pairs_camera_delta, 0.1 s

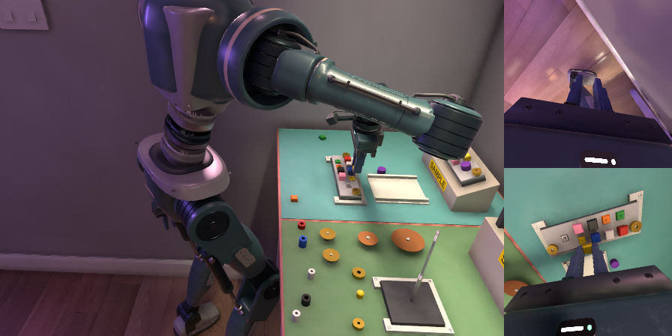R 280 -7 1044, 0 76 65, 7 -65 76, 16. L -316 219 1515, -2 83 55, 84 -29 47, 21. Base. Camera 1454, 1 -82 -57

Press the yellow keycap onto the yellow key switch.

R: position x=-8 y=+7 z=-3 rotation rx=+0.5 ry=-1.2 rz=-0.9 grip=-5 | L: position x=+0 y=+0 z=+0 | base forward=+0 left=+0 turn_left=+0.0
